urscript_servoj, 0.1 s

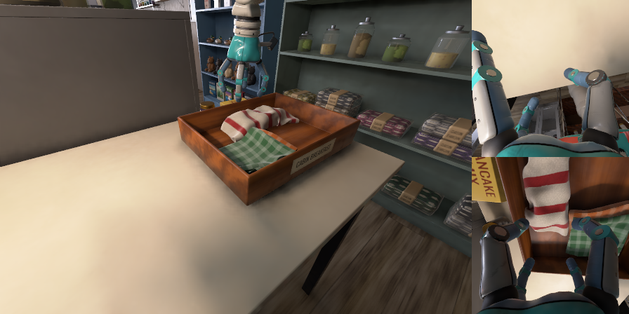R joints 69 52 -64 70 -99 82 73, 583 -329 143, 10 1 -99, -74 67 -7, 84, tips 0 -49 123, 49 0 123, 0 48 123, -48 0 123. L joints 114 57 -106 125 -72 62 25, 352 163 228, 0 -1 -100, 58 -82 1, 58, tips 0 35 123, 97 0 108, 0 -36 123, -96 0 108. Torso joints 528. Base. Head -31 35. Camera 152 -46 288, 69 -43 -58, -52 -85 0
servoj([1.2059, 0.9088, -1.1145, 1.2283, -1.7272, 1.4334, 1.2732]) # right
rq_move(86) # right
set_thumb([0.000, -0.049, 0.123]) # right
set_index([0.049, 0.000, 0.123]) # right
set_middle([0.000, 0.048, 0.123]) # right
set_ring([-0.048, 0.000, 0.123]) # right
servoj([1.9853, 0.9974, -1.8465, 2.1792, -1.2623, 1.0872, 0.4435]) # left
rq_move(137) # left
set_thumb([0.000, 0.035, 0.123]) # left
set_index([0.097, 0.000, 0.108]) # left
set_middle([0.000, -0.036, 0.123]) # left
set_ring([-0.096, 0.000, 0.108]) # left
set_torso([0.528])
set_base([0.000, 0.000, 0.0000])
set_head([-0.5493, 0.6179])

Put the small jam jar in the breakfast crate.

servoj([1.2130, 0.8917, -1.1192, 1.2300, -1.7307, 1.4375, 1.2763]) # right
rq_move(85) # right
set_index([0.049, 0.000, 0.124]) # right
set_middle([0.000, 0.049, 0.124]) # right
servoj([1.9871, 0.9968, -1.8454, 2.1805, -1.2599, 1.0878, 0.4496]) # left
set_index([0.096, 0.000, 0.109]) # left
set_ring([-0.096, 0.000, 0.109]) # left
set_base([0.004, 0.000, -0.0016])
